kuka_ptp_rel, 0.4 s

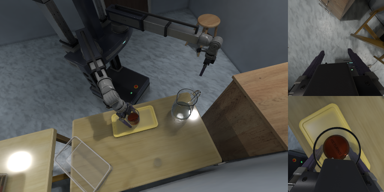R joints 32 49 49 14 -76 -44, 553 -419 23, 33 6 -94, 18 -98 0, 80. L joints 0 155 188 0 -90 0, 793 169 9, 0 0 -100, 0 -100 0, 80. Torso joints 489. Camera 802 -603 795, -31 40 -86, 85 52 -6

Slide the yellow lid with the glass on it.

R: PTP_REL {A1 3.43, A2 -7.3, A3 -7.3, A4 0.93, A5 -0.70, A6 -3.50}
R: GRIP(80.0)
